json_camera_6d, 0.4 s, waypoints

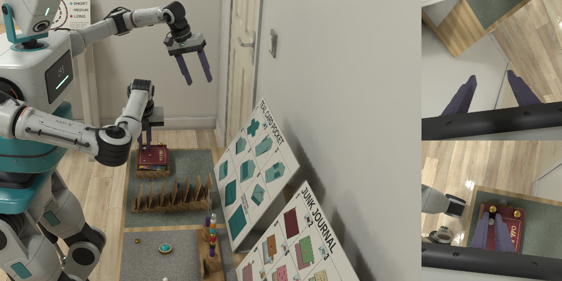R -225 17 1632, -7 66 75, 99 -5 14, 14. L -41 -220 1732, 32 80 51, -90 8 43, 70. Base. Camera 865, 2 -88 -48
{"right": {"position": [-0.225, 0.017, 1.632], "rotation": [-0.123, -0.754, 0.645, 0.990, -0.045, 0.136], "gripper": 0.014}, "left": {"position": [-0.041, -0.220, 1.732], "rotation": [-0.300, 0.597, -0.744, -0.900, 0.081, 0.428], "gripper": 0.070}, "base": [0.000, 0.000, 0.000]}

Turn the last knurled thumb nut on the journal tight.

{"right": {"position": [-0.224, 0.020, 1.634], "rotation": [-0.118, -0.752, 0.649, 0.990, -0.041, 0.133], "gripper": 0.029}, "left": {"position": [-0.041, -0.220, 1.733], "rotation": [-0.308, 0.593, -0.744, -0.898, 0.077, 0.433], "gripper": 0.070}, "base": [0.000, 0.000, 0.000]}
